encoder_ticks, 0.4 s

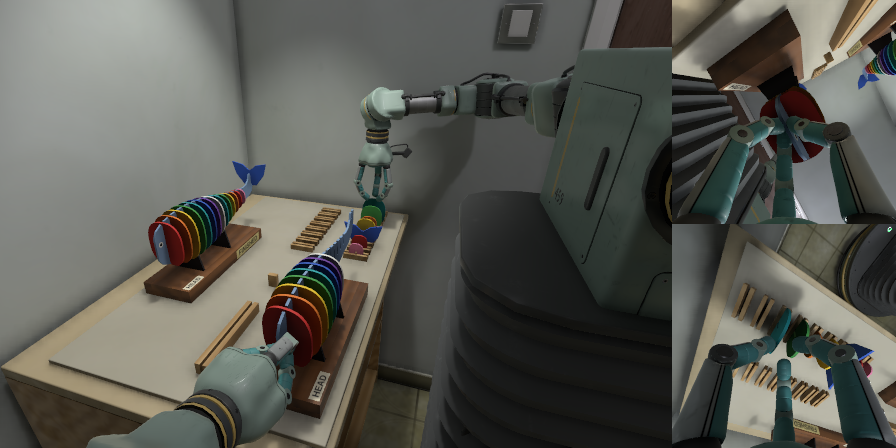R joints 73 77 -78 96 118 -102 -39, 421 -507 105, 0 1 -100, 0 100 1, 24, tips 0 -20 147, 17 10 146, -17 10 146. L joints 48 59 -70 106 -58 52 -7, 414 123 115, -1 -93 -36, 100 -1 -1, 0, tips 0 11 145, 5 -3 145, -5 -2 145. Torso joints 333. Base. Camera 252 441 472, 25 -86 -43, -96 -29 1
2874,2928,1156,3140,3390,883,1599,24,0,-20,147,17,10,146,-17,10,146,2596,2723,1252,3255,1388,2644,1971,0,0,11,145,5,-3,145,-5,-2,145,333,0,0,2048

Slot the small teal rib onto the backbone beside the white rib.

2848,2927,1154,3121,3363,922,1565,23,0,-20,147,18,10,146,-18,10,146,2596,2724,1252,3256,1388,2644,1971,25,0,-11,131,-22,13,120,22,13,120,333,0,0,2048
